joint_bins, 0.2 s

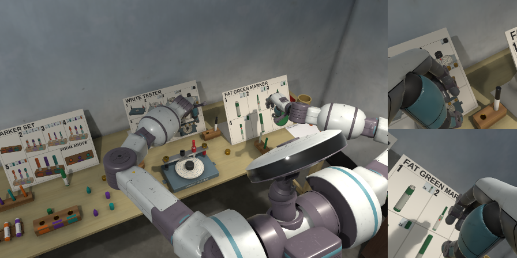R joints 100 82 -82 120 22 -53 71, 736 -467 248, 44 -16 -88, 88 -13 46, 31, tips 21 33 153, 34 84 155, 9 83 154. L joints 111 22 -93 79 64 -42 62, 904 -117 202, 2 -37 -93, -97 22 -11, 28, tips 21 -34 153, 33 -82 154, 9 -82 154. Torso joints 459. Base. Camera -268 465 1309, 66 -32 -67, -43 -90 1

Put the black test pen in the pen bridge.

126 135 127 121 127 133 128 67 128 128 128 128 128 128 128 128 128 122 110 136 95 168 131 89 60 128 128 128 128 128 128 128 128 128 129 128 128 128
